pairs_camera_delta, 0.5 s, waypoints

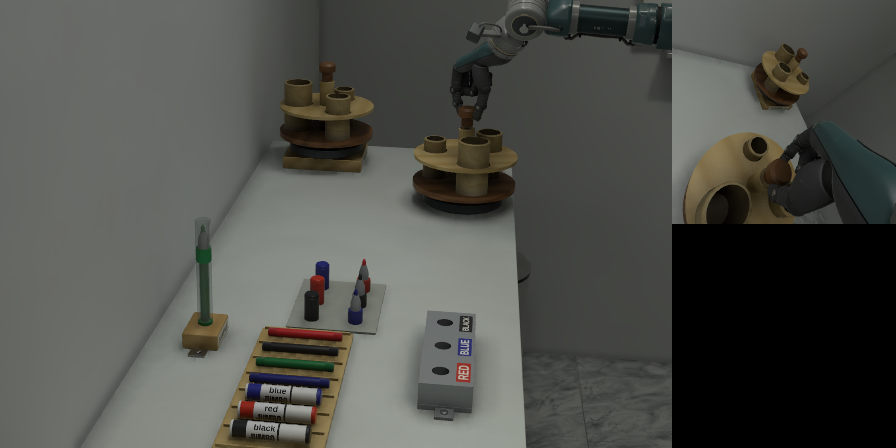R 245 -208 2054, -3 93 37, -60 -31 73, 14, tips 16 28 125, 16 70 126, 6 45 70, -10 42 62, -21 40 56. Base. Camera 723, 2 -93 -36

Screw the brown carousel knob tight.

position x=+0 y=+0 z=-1 rotation rx=-0.1 ry=-0.1 rz=-0.9 grip=+7 thumb thumb_x=-5 thumb_y=-5 thumb_z=+0 index index_x=+4 index_y=+4 index_z=+0 middle middle_x=+0 middle_y=+0 middle_z=-1 ring ring_x=+0 ring_y=+0 ring_z=+0 little little_x=+0 little_y=+0 little_z=+0 | base forward=+0 left=+0 turn_left=+0.0
